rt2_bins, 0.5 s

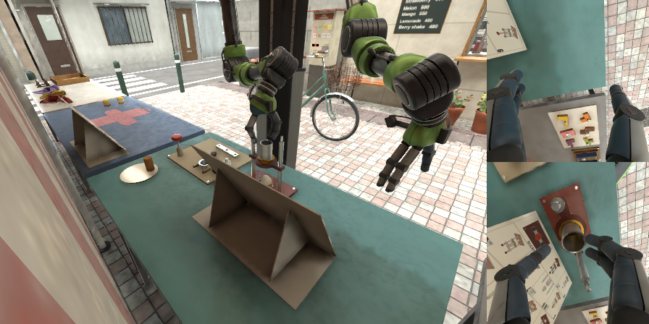R 454 -38 1025, -2 2 -100, -63 78 3, 52, tips 0 -35 145, 12 34 147, -12 34 147. L 659 324 1033, 0 0 -100, -58 82 0, 126, tips 0 75 145, 12 -74 147, -12 -74 147. Base. Camera 1168 19 1358, -84 -15 -52, -16 99 -4

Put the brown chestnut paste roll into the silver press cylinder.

0 146 40 127 129 130 102 146 128 128 128 128 128 128 128 128 128 128 128 128 128 128 128 0 128 128 128 128 128 128 128 128 128 128 128 128
